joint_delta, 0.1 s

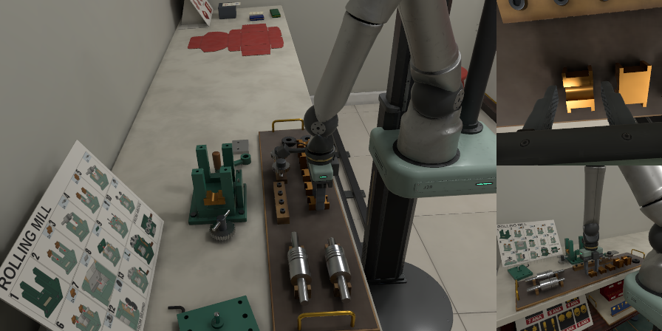R joints 47 25 -27 143 37 19 -18, 134 -295 38, 0 0 -100, -100 0 0, 50. Torso joints 513. Base. Camera 973 -439 718, -83 -3 -56, 1 100 -7

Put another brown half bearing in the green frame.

R512506513500510492489500 B500500500
